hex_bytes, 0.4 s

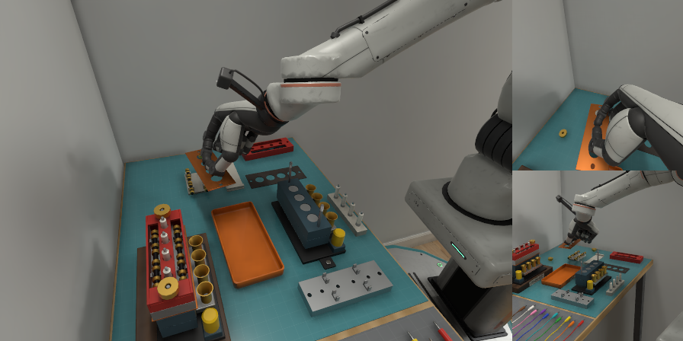R -98 357 495, -47 86 -18, -30 3 95, 0, tips 25 54 155, 28 76 157, 9 64 89, -14 61 79, -31 59 72. Base. Camera 462, 1 59 81, 100 -1 0

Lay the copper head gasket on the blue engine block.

59459459F7EF80F878FFF800800800800800800800800800800800800800800800800800800
